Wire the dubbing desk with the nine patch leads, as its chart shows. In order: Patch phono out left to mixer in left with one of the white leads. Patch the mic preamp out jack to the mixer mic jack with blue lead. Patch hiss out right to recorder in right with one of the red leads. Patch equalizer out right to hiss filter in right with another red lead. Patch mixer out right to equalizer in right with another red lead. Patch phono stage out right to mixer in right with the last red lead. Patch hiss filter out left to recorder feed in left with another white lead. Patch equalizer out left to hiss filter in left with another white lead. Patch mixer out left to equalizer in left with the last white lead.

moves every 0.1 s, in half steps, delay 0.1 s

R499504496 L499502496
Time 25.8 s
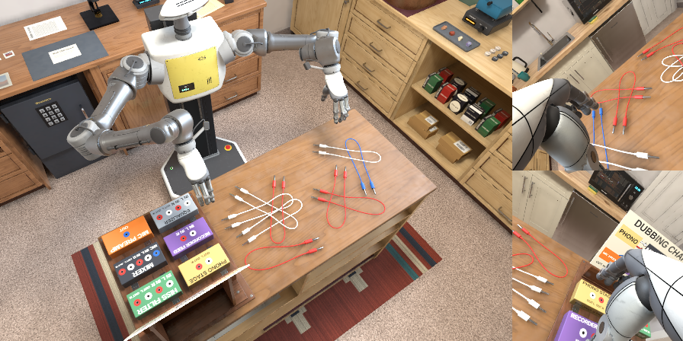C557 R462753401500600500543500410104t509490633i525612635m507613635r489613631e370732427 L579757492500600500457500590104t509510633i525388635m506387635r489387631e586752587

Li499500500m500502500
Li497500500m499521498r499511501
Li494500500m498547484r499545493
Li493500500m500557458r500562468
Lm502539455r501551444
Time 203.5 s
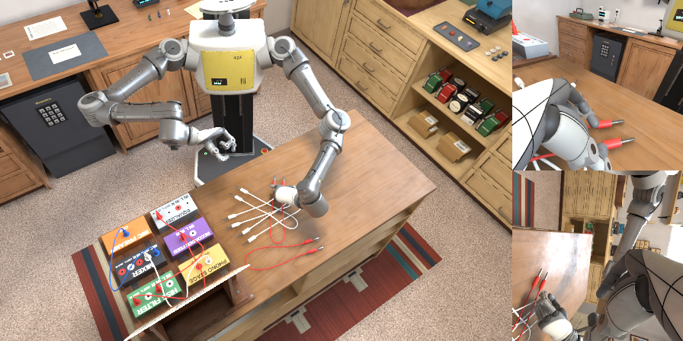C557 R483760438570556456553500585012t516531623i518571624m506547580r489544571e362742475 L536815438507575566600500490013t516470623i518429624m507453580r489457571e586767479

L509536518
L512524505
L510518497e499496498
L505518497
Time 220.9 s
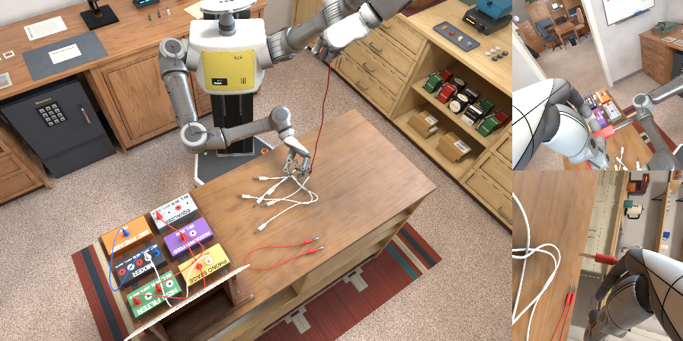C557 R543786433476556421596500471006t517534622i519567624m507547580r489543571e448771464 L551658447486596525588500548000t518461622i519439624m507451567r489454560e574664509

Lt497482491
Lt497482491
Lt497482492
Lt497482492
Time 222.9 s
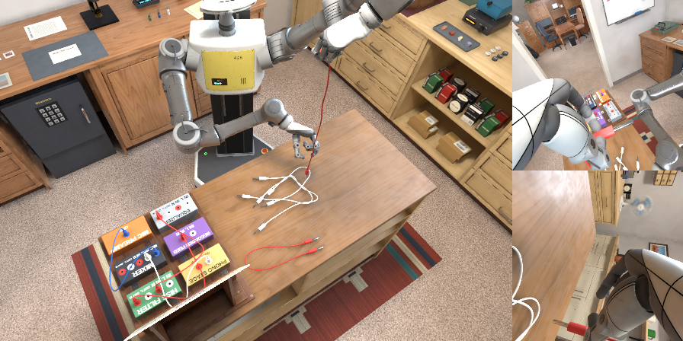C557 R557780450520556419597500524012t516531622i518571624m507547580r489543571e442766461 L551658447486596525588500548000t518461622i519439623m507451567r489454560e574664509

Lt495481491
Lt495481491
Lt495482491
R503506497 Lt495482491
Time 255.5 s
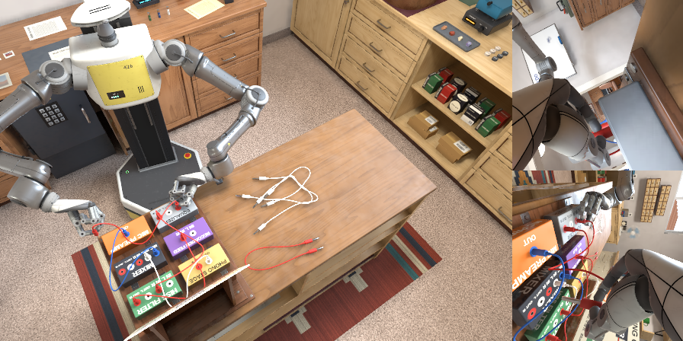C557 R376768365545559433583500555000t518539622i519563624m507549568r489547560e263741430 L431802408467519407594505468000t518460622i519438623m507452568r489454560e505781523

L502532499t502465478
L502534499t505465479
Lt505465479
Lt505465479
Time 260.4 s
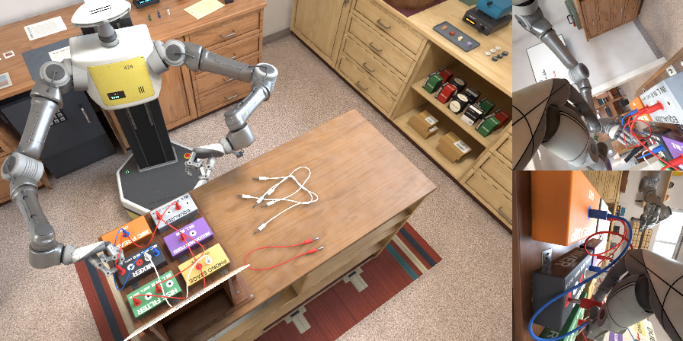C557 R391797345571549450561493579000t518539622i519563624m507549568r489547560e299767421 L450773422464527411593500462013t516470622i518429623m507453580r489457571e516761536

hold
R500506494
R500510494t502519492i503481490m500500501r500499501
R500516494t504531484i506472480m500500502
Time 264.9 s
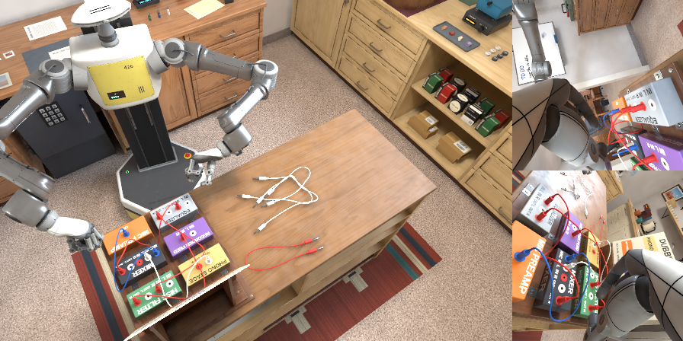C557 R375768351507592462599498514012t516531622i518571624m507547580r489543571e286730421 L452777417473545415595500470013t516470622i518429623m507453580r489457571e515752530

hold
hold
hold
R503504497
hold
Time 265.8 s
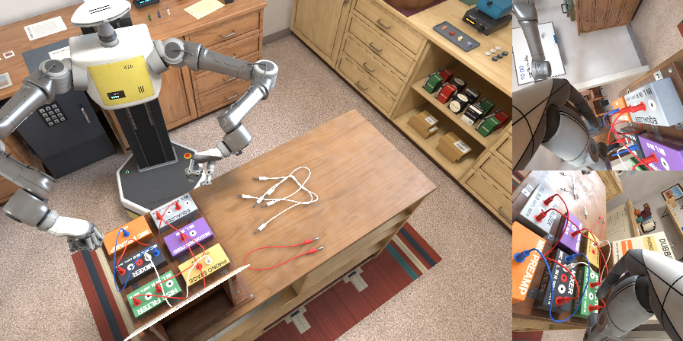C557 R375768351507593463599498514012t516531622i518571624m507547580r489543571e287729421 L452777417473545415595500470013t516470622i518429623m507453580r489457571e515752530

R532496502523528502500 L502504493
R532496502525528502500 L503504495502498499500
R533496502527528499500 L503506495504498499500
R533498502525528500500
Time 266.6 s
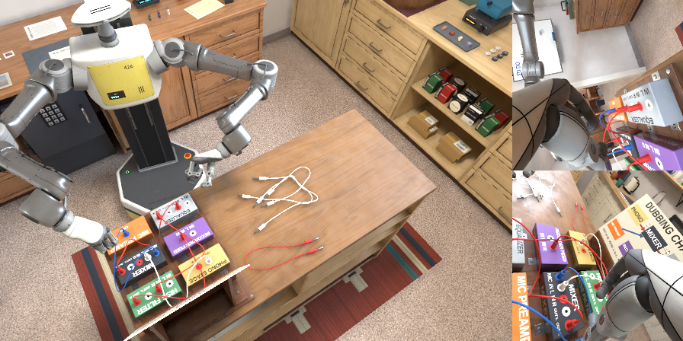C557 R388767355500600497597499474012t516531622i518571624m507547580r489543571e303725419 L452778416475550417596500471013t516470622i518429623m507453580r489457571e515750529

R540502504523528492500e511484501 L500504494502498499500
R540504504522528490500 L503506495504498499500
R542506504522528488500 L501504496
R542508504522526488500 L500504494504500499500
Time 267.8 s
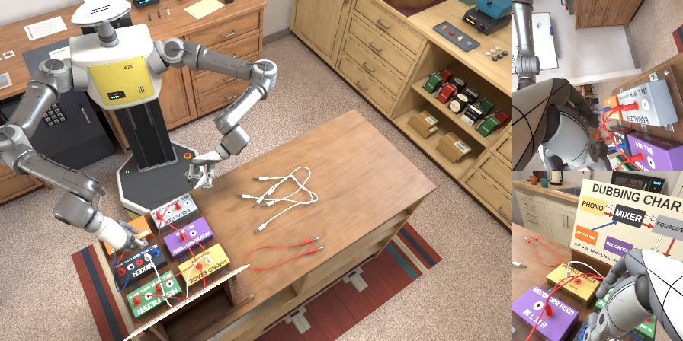C557 R415769363537587532565500424012t516531622i518571624m507547580r489543571e311728418 L453779415479555419597500474013t516470622i518429623m507453580r489457571e515748526

R530512505513528480500
R525514502513526480500
R516510500510522483500
R508508498507516486500
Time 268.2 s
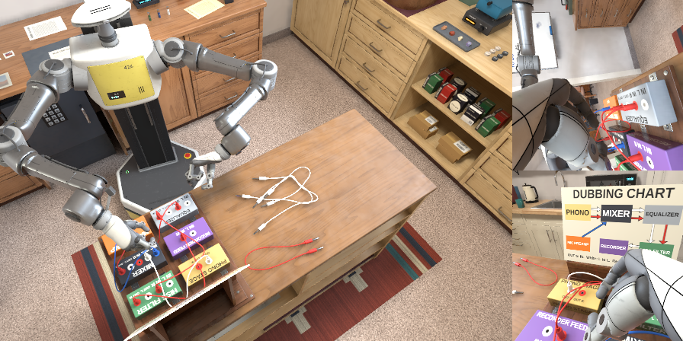C557 R422770364555578532550500413012t516531622i518571624m507547580r489543571e308729418 L453779414479556420597500474013t516470622i518429623m507453580r489457571e515748526

hold
hold
hold
R500504494
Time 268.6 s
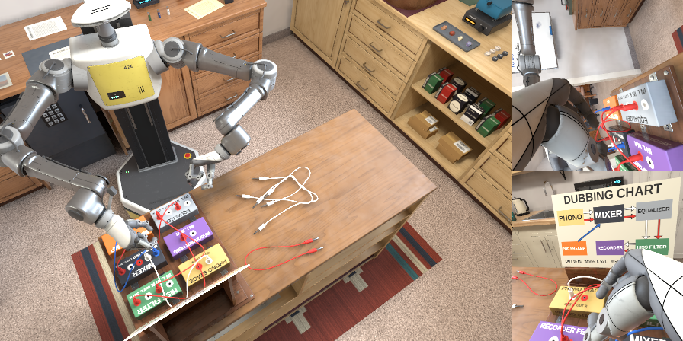C557 R423771365560574530546500411012t516531622i518571624m507547580r489543571e307729418 L453779414479556420597500474013t516470622i518429623m507453580r489457571e515748526

hold
B503505503
B509515509
B516527516
B522537522
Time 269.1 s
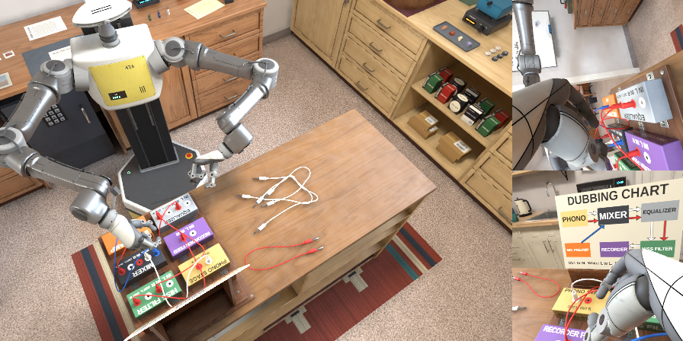C557 R431770365559574531548499412012t516531622i518571624m507547580r489543571e317729415 L461778415481556419597499477013t516470622i518429623m507453580r489457571e521748528

B526546527
L506504498500500500500 B530552531
B532557534
B533558535
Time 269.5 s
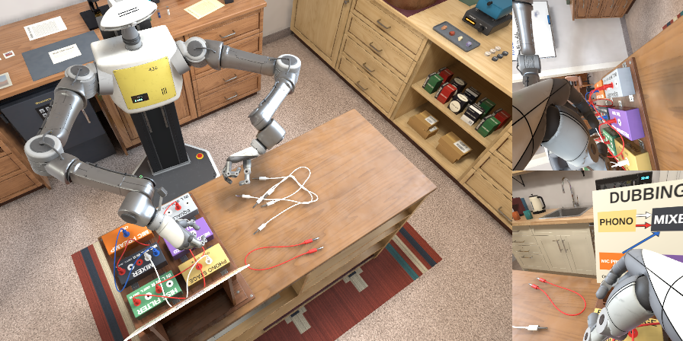C557 R472771368556574536555500416012t516531622i518571624m507547580r489543571e352729408 L497779421488556418599500485013t516470622i518429623m507453580r489457571e546748538

B533559535
B532555533
B529550531
B525543527
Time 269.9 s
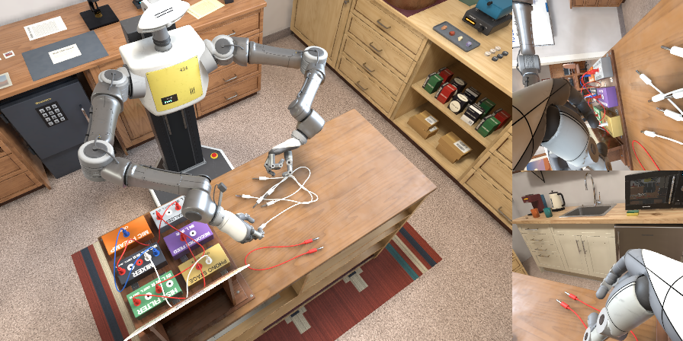C557 R517771376552575542563500422012t516531622i518571624m507547580r489543571e392729404 L536779430496556417600500495013t516470622i518429623m507453580r489457571e573748552

B519534521
B514524514
B507513508
hold
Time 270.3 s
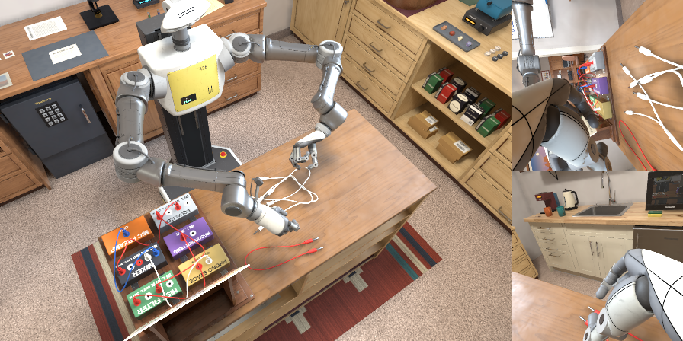C557 R537771381550575544566500425012t516531622i518571624m507547580r489543571e411728403 L554779437499556417600500499013t516470622i518429623m507453580r489457571e585748560

R496502493502500499500
hold
hold
hold
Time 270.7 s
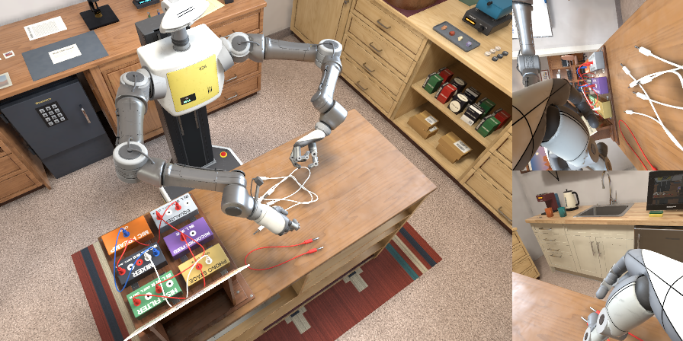C557 R535770381550574544566500425012t516531622i518571624m507547580r489543571e411729404 L553779437500556417600500499013t516470622i518429623m507453580r489457571e585748560

hold
hold
hold
R504524491500508500500 L497506490
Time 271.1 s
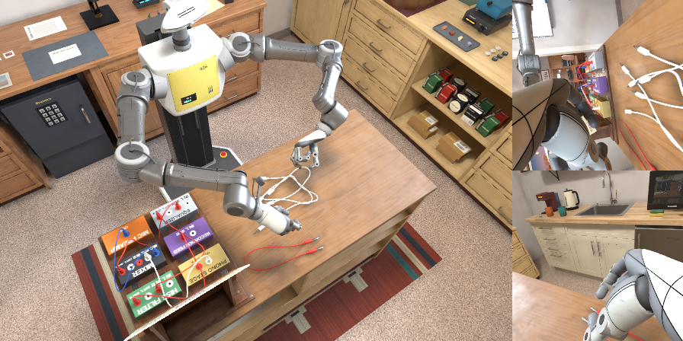C557 R536771381550574544566500425012t516531622i518571624m507547580r489543571e411729404 L553779437500556417600500499013t516470622i518429623m507453580r489457571e585748560

R509546487500516500500 L498510484
R512570484500520500500 L500514477
R514582482502524499500 L499516473
R516590481502524499500 L496516470
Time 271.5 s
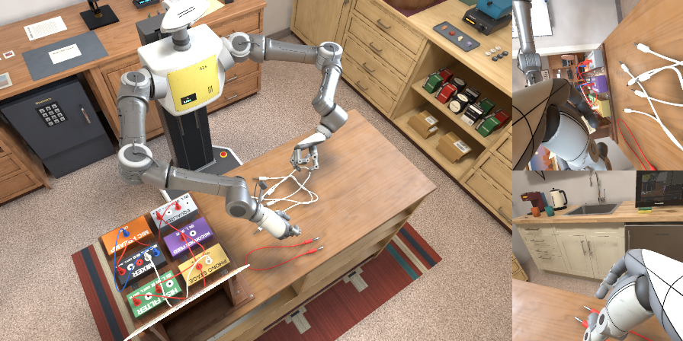C557 R538782379555574537556500417012t516531622i518571624m507547580r489543571e413735403 L553781433499556417600500499013t516470622i518429623m507453580r489457571e585750556

R516588481499526498500 L496516470
R516590481499526498500 L497516472
R514588482499526498500e506588509 L499516473
R513568486500522500500 L500512477
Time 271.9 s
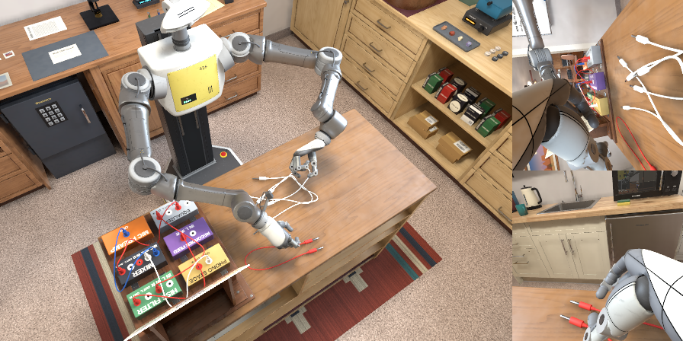C557 R541800375561574527540500408012t516531622i518571624m507547580r489543571e416753405 L552783428499556417600500499013t516470622i518429623m507453580r489457571e584752551

R510548489500516500500 L500510485
R504524493 L500506492
R501512496500504500500
hold
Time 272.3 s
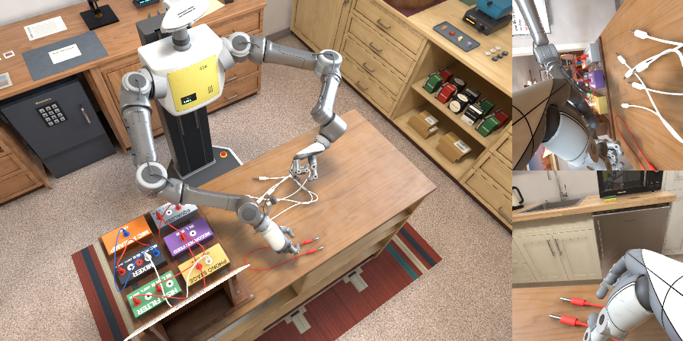C557 R543805374563574522533500406012t516531622i518571624m507547580r489543571e418759406 L552784426500556417600500499013t516470622i518429623m507453580r489457571e584753550

hold
R519518503
R536534511
R547544515
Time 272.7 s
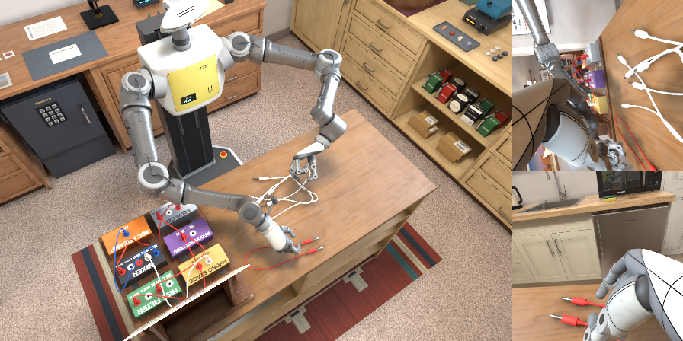C557 R546808376563574522533500406012t516531622i518571624m507547580r489543571e421762408 L552784426500556417600500499013t516470622i518429623m507453580r489457571e584753550

R545544513
R542548512
R536546511
R521536511
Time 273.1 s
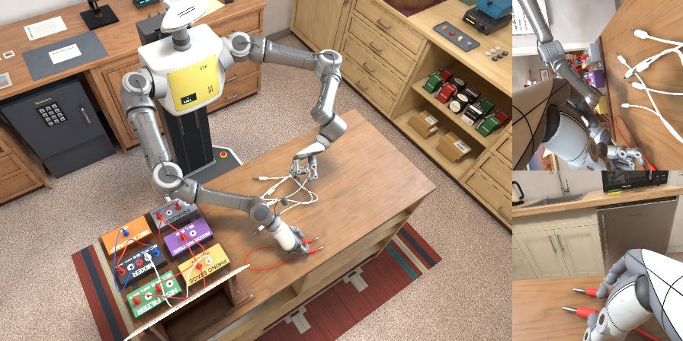C557 R554817379563574522533500406012t516531622i518571624m507547580r489543571e431768413 L552784426500556417600500499013t516470622i518429623m507453580r489457571e584753550

R506524509499502498500e489510499
R497520505e484508494
R496520501e484512496
hold
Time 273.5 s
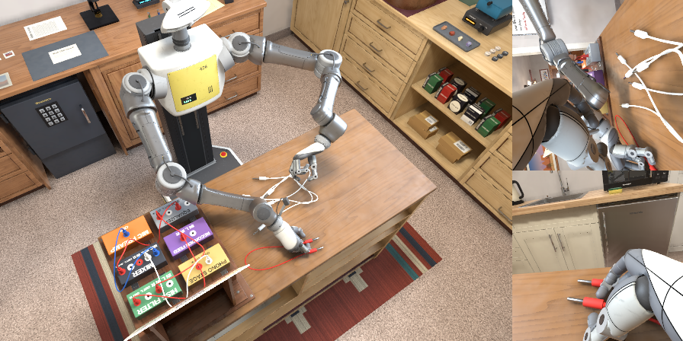C557 R555820381564574521532499405012t516531622i518571624m507547580r489543571e431771414 L552784426500556417600500499013t516470622i518429623m507453580r489457571e584753550

hold
hold
hold
Rt500501501i500498500
Rt501504501i501495500
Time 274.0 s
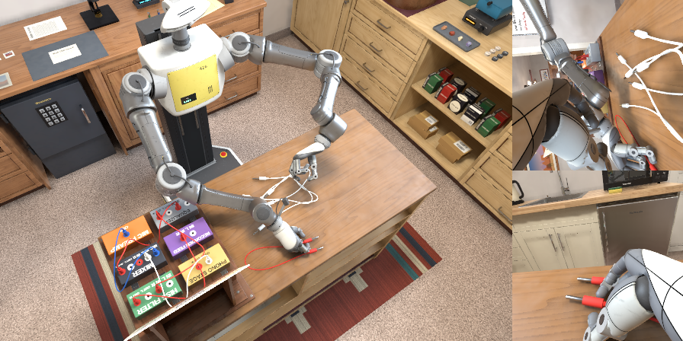C557 R555821381564574521532499405011t516531622i518570624m507547580r489543571e431771415 L552784426500556417600500499013t516470622i518429623m507453580r489457571e584753549

Ri501495500
Rt501505500i501494500
Rt501505500i500494500
Rt501505500i500494500
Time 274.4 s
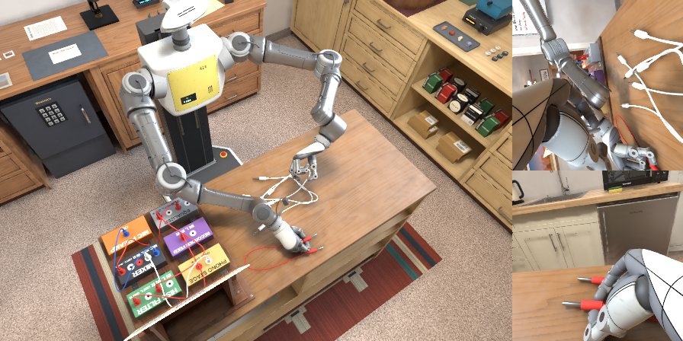C557 R555821381564574521532500405003t517536622i519564624m507547580r489543571e431771415 L552784426500556417600500499013t516470622i518429623m507453580r489457571e584753549

Rt500501500i500498499
Rt500506498i501493497m500500499r500500499
Rt501510497i502489495m500500497r500500497
Rt501512496i502487494m500500496r500500497
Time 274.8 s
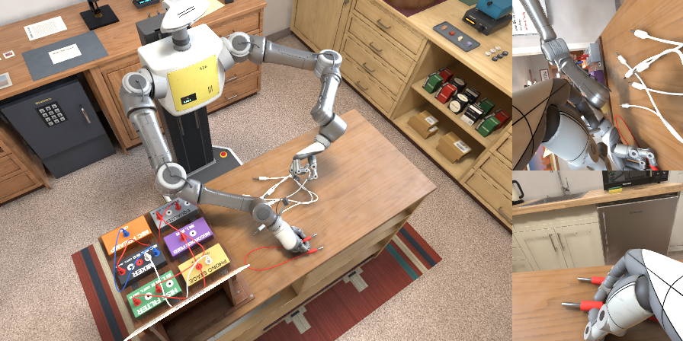C557 R555821381564574521532499405001t517537622i519562624m507547578r489543570e431771415 L552784426500556417600500499013t516470622i518429623m507453580r489457571e584753549

R501504496t501512496m500500496r500500497
R501478496t501512496m500500497r500500497
R499446498501498502500t501512496m500500497r500500497
R501414502499494504500t501511497i502490495m500500497r500500497
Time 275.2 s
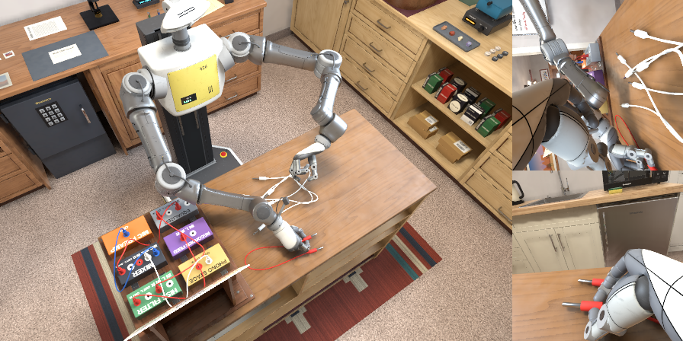C557 R555815381564574522533500405001t517537622i519561624m507547574r489543566e430768413 L552784426500556417600500499013t516470622i518429623m507453580r489457571e584753549

R499400504498490509500t501510497i502491496m500500497r500501497e484398469
R500390506494484516500t501511496i502490495m500500497r500501497
R498390507490478523500t501510497i502491496m500500497
R498396509489474528500t501511497i502490495m500501497r500501498 L501502496500498500500
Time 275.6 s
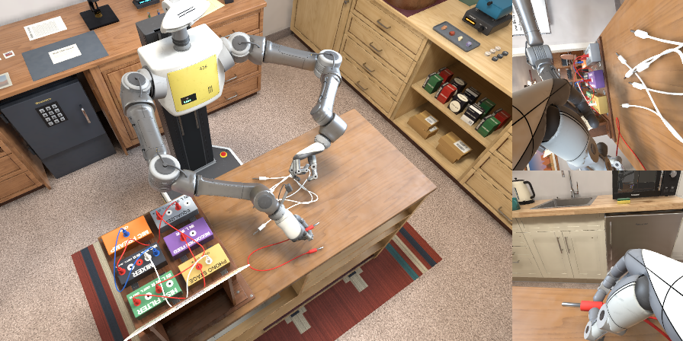C557 R554794383554581524542499409001t517537622i519562624m507547570r489544562e430746409 L552784426500556417600500499013t516470622i518429623m507453580r489457571e584753550

R499402511487472528500t501512496i502489494 L500498494
R499410511486472526500t501511496m500501499r500502499 L498496492500498500500
R499414511484472525500t501511496e513406517 L497496490500496500500
R499418511483472523500t501511496e516412521 L497498488
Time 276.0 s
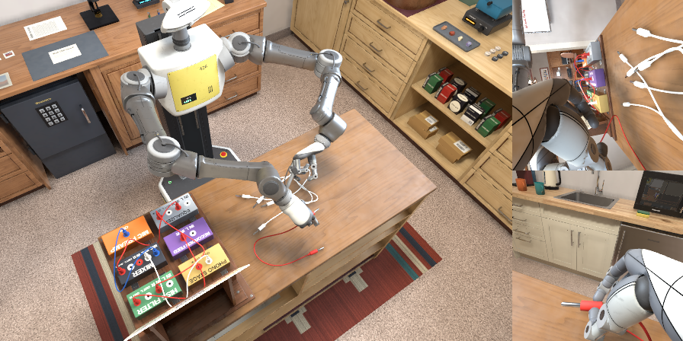C557 R553775386533591524559500419001t518538623i520562624m507548568r489546560e434727412 L551783425501556417600500501013t516470622i518429623m507453580r489457571e584752549

R499424511481474523500 L498500486500496500500
R499428511481474521500t501510496i501490495 L498502486500494500500
R499430511479474522500t501511496i501489495 L498502484500494500500
R497430513478472520500t501507497i500492496 L495504483500494500500
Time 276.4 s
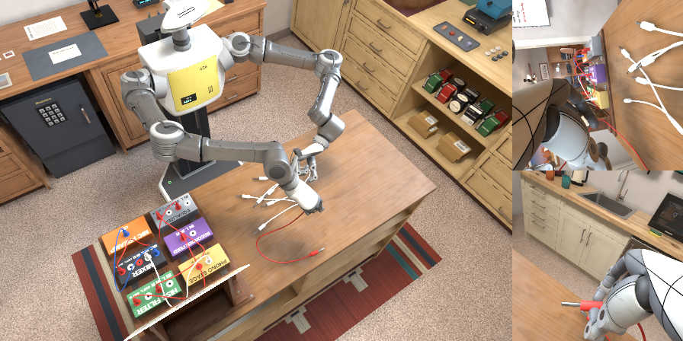C557 R551759389515598515573500432001t518538622i519562624m507548568r489547560e439715417 L551783423504556417600500505013t516470622i518429623m507453580r489457571e584751548

R497432513478472518500t501505498i501494497 L495504483500494500500e502478499
R499434511477474516500 L495506483500494500500
R499436511475474517500m500500501r500500501e505444526 L497508480500494500500
R497434513475474517500e500442525 L494510479500494500500
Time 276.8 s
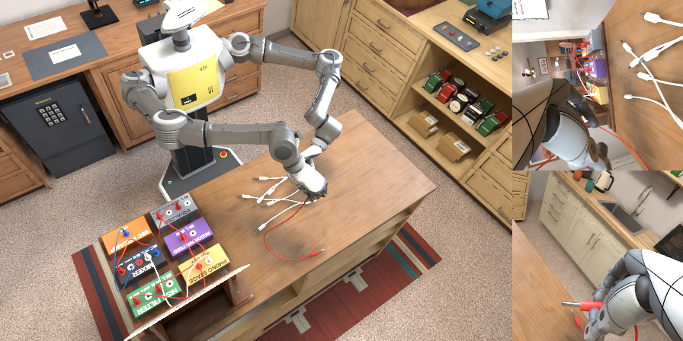C557 R550745392501600500585499447002t517537622i519562624m507548568r489547561e443707422 L550783420507556417600500509013t516470622i518429623m507453580r489457571e584750545

R497434513475474515500e498444523 L497510480500494500500
R497434511474474513500 L497512480500494500500
R497434511474474511500 L497514480500492500500
R497432513473472509500 L494516479500492500500
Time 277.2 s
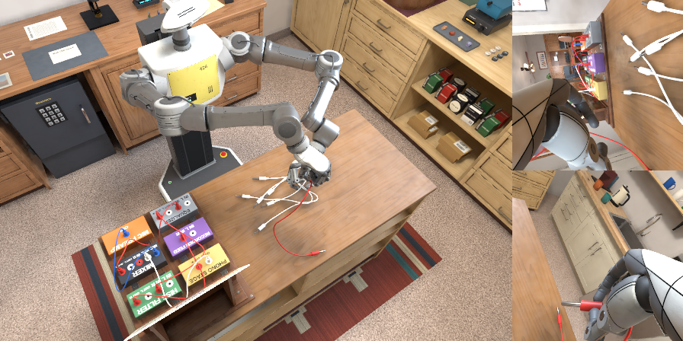C557 R549730394493598481593499464002t517537622i519562624m507548569r489547561e445698427 L549785416511556418599500514013t516470622i518429623m507453580r489457571e583749543

R497428513473472509500 L495516481500494500500
R497424511473474507500 L498518484500494500500
R497420511473474507500e479446524 L500518485500494500500
R495412512472474505500 L499518488
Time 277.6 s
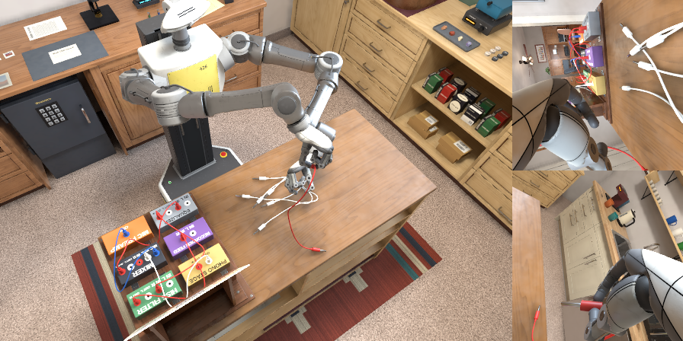C557 R548714397494592461599500483002t517537622i519562624m507548569r489547561e444691431 L549788413515556418598501518013t516470622i518429623m507453580r489457571e582749540

R494408510476478502500 L499516488500496500500
R497422503486486502500 L499514490
R499442498 L500510492
R501472498t502507498m500500501r500499500
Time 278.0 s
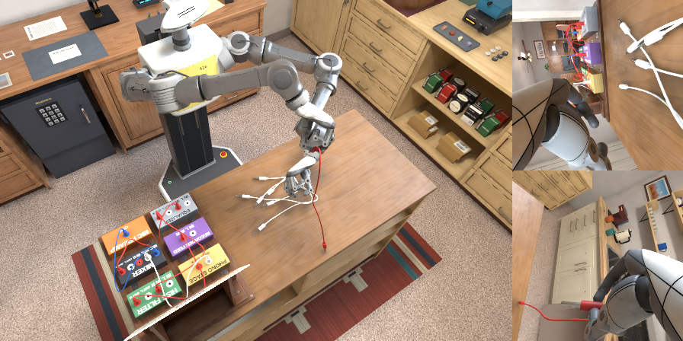C557 R547698399497587450600500495002t517537622i520562624m507548569r489547561e444685436 L548790412516556419598501520013t516470622i518429623m507453580r489457571e582750539

Ri500495498
Rt502506498
hold
R500502494499500498500
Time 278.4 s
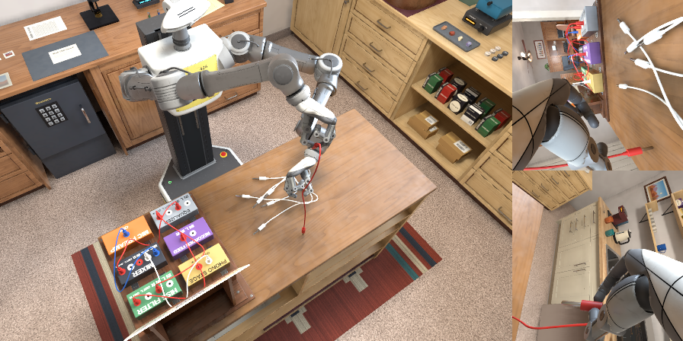C557 R547696399497587450600500495002t517537622i519562624m507548570r489546561e445684437 L548790412516556419598501520013t516470622i518429623m507453580r489457571e582750539

hold
R503502495500500500500 L505504497
hold
hold
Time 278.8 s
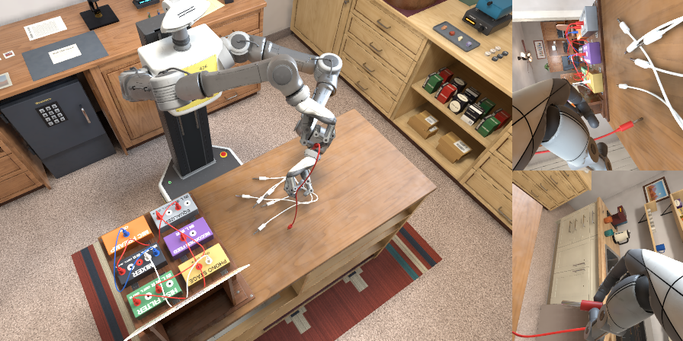C557 R547696399498586450600500495002t517537622i519562624m507548570r489546561e445685437 L548790412516556419598501520013t516470622i518429623m507453580r489457571e582750539

hold
hold
R500502494
hold
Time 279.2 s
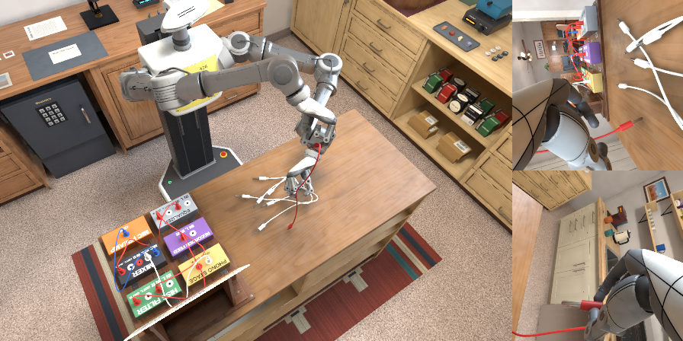C557 R547696399498586450600500495002t517537622i519562624m507548570r489546561e445685437 L548790412516556419598501520013t516470622i518429623m507453580r489457571e582750539

hold
hold
hold
hold
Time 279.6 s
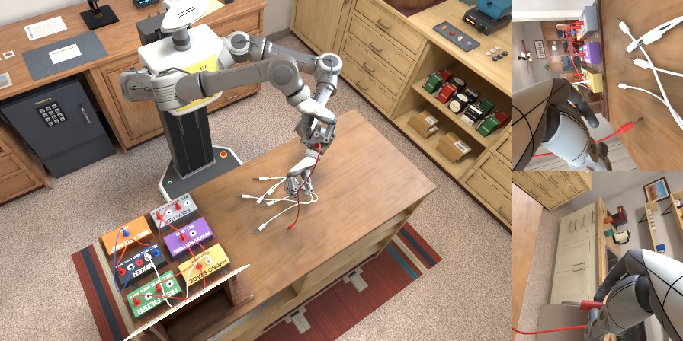C557 R547696399498586450600500495002t517537622i519562624m507548570r489546561e445685437 L548790412516556419598501520013t516470622i518429623m507453580r489457571e582750539

hold
hold
L493522475508502506500
L484540455514506513500
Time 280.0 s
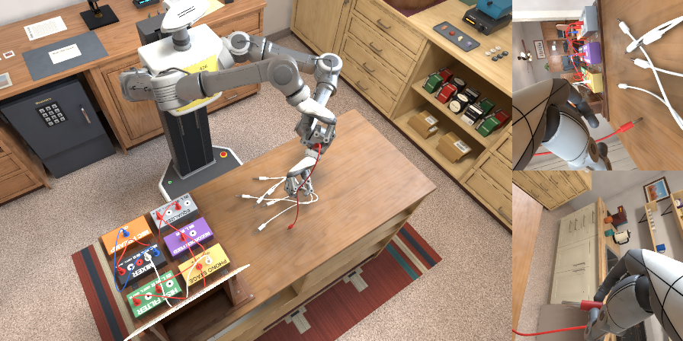C557 R547696399498586450600500494002t517537622i519562624m507548570r489546561e445685437 L548791411515557419598502519013t516470622i518429623m507453580r489457571e581751537

L477548442517510516500
L477548442515510517500
L477548444515510517500
L480546445515510517500
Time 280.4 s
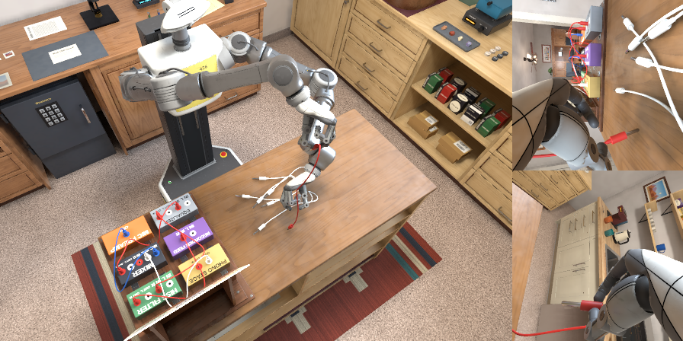C557 R547696399498586450600500494002t517537622i519562624m507548570r489546561e445685437 L542801400502567426598512513013t516470622i518429623m507453580r489457571e574761523

L486542448511506510500
L496536452
L502526460
L504518468e491494482
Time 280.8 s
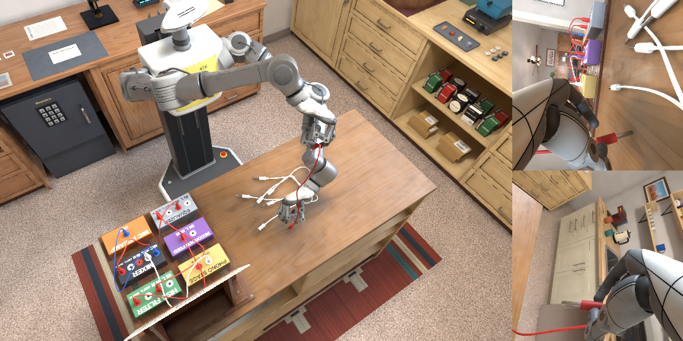C557 R547696399498586450600500495002t517537622i519562624m507548570r489546561e445685437 L540808391496570429598516511013t516470622i518429623m507453580r489457571e566767511

L503510481
Rt501506499i501494497
hold
hold
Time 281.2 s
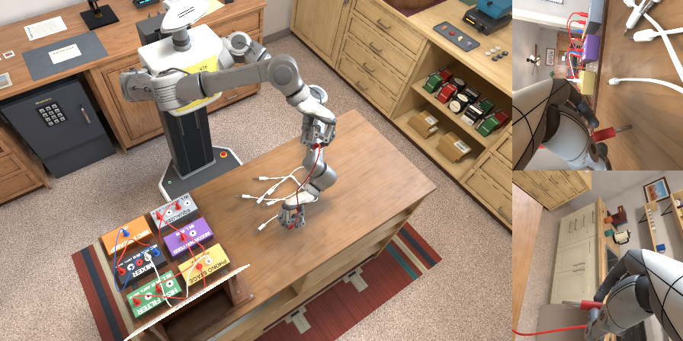C557 R547696399498586450600500495002t517537623i519562624m507548570r489546561e445685437 L540809390497570429598516511013t516470622i518429623m507453580r489457571e565766509

Lt500498500i500501500
Lt501495500i500505500
Lt501495500
Lt501495500i501505500
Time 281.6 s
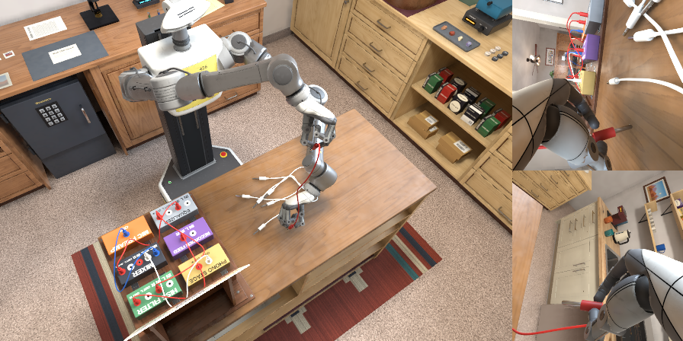C557 R547696399498586450600500495002t517537623i519562624m507548570r489546561e445685437 L540809390497570429598516511007t517466622i518432624m507453580r489457571e565766509

Lt501495500i501505500
Lt501495500i501505500
Lt500499500i499500500
Lt500496498i500504498m500500499r500500499
